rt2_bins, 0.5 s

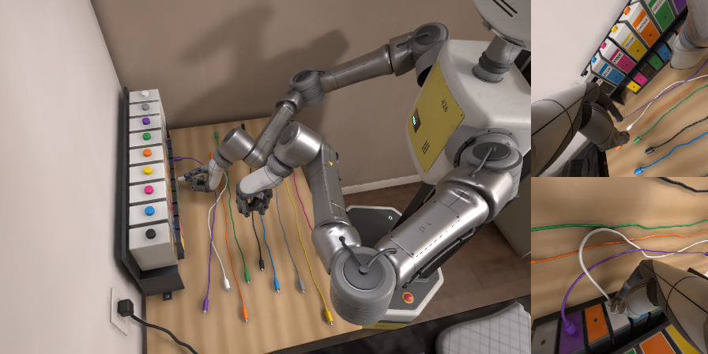R 800 17 59, 92 -18 -35, -18 62 -77, 0, tips 17 42 135, 19 53 135, 7 48 71, -11 46 63. L 579 215 197, -7 25 -96, -97 -26 0, 11, tips 15 -31 134, 17 -70 136, 7 -47 81, -11 -43 71. Base. Camera 568 691 966, -2 -61 -79, -100 -3 4

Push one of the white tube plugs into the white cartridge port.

0 125 128 127 128 128 128 255 126 113 130 126 145 131 128 128 132 128 127 133 129 128 128 128 128 128 227 128 128 128 128 128 128 128 128 128 128 128 128 128 128 128
